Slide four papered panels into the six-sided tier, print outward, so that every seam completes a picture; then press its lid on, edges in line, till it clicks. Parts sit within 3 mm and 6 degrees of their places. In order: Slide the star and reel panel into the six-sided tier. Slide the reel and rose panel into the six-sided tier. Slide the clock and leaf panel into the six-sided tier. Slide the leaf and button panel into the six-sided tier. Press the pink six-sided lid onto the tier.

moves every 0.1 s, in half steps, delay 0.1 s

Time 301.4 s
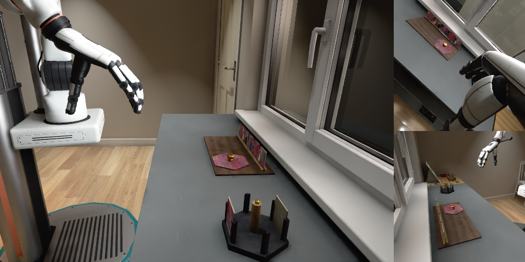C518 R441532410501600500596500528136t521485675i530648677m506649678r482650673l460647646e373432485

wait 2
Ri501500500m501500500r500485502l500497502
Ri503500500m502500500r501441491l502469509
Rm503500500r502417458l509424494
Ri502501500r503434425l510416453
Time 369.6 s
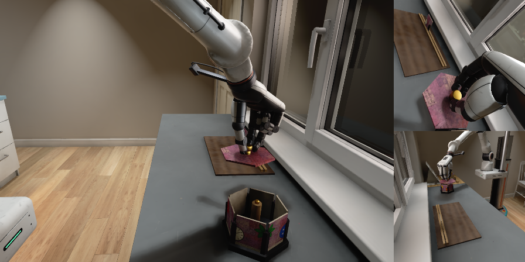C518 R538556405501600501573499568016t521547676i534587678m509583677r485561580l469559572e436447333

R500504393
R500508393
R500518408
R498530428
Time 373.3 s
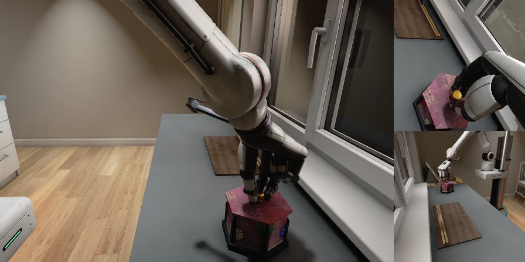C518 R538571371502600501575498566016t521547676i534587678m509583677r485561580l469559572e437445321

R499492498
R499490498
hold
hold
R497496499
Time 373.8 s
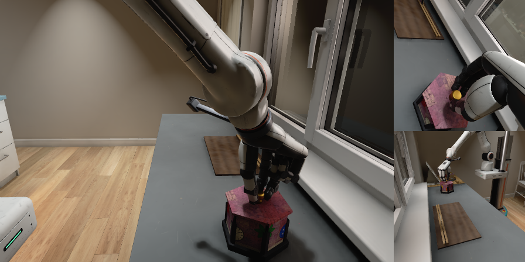C518 R538570371501600501575499566016t521547676i534587678m509583677r485561580l469559572e436444321

R497498499t502523492i498487496m499490495
R499500498t501508498i499496499m500497499
Rt500499500i500501500m500501500
Rt500499500i500501500
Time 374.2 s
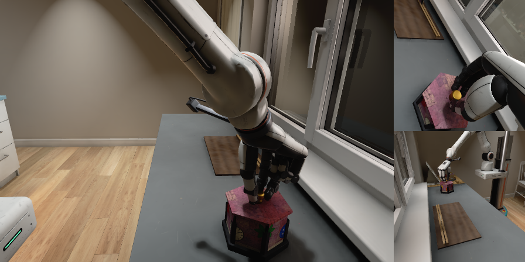C518 R538570371501600501575498566019t521546677i534588679m509583677r485561580l469559572e437444321

R497500497t500499500i500502500m500502500
Rt500499500i500502500m500503500
Rt500495500i499505500m500508500r500499502l500499502
Ri499506499m500509500r500498506
Ri500503500r500499505l501497507
Rm500502501r500498509l501499504
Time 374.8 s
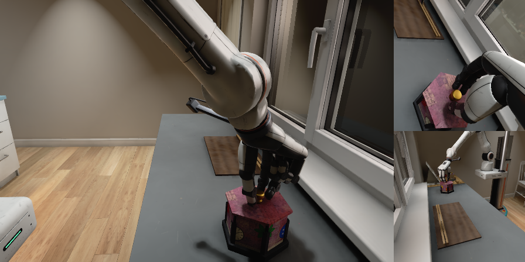C518 R538571371501600501575498566028t521542677i534592678m509590677r485560581l468559573e437445321

R499492498t500497500i500501500m500502501l502497505
R499468498t500491500i500507499m500508500r500499506l501498504
R497442497t500487500i500513500m500513500l501498504
R490424493r500500502l501500502
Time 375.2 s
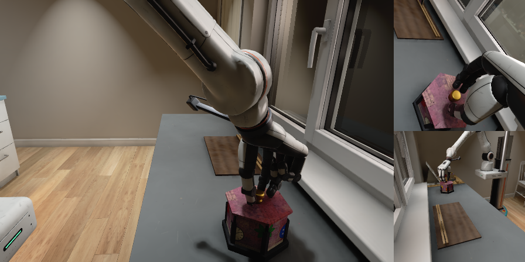C518 R538570371501600501575498566036t521538677i534595678m509595678r486557591l470555580e435444321

R481422487t500494500l501501502
R462426474
R448432462l500501502
R448444462
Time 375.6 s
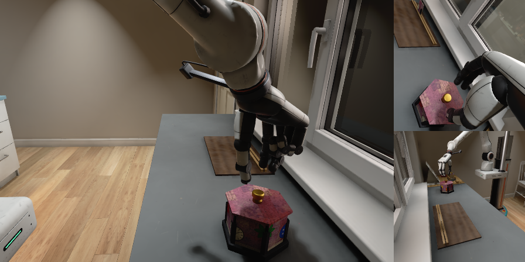C518 R535554369502600501575498566060t521526677i534607678m509607678r486557594l470555583e424438317

R455458470
R474478481
hold
hold
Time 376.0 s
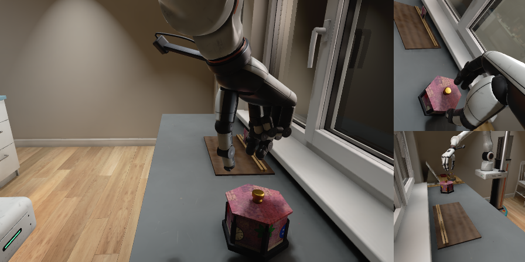C518 R525543362503600502575497566061t521525677i534607678m509607678r486557594l470556585e412434313

R499500498
R497498499
hold
hold
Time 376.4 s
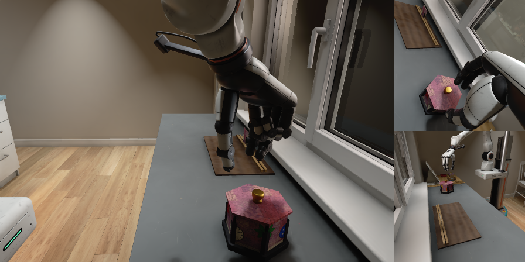C518 R525543362501600501575498566061t521525677i534607678m509607678r486557594l470556585e412434313

hold
hold
hold
hold
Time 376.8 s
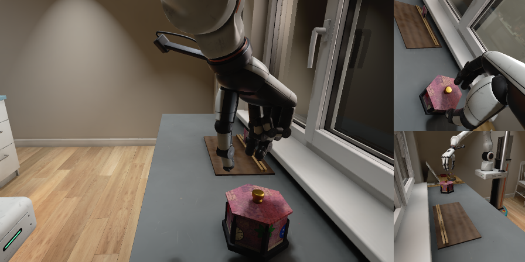C518 R524543362501600501575498566061t521525677i534607678m509607678r486557594l470556585e412434314

hold
hold
hold
hold
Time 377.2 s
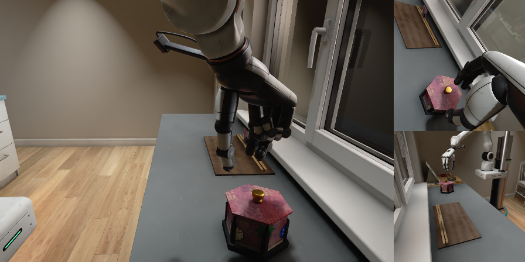C518 R524543362501600501575498566061t521525677i534607678m509607678r486557594l470556585e412434314

done
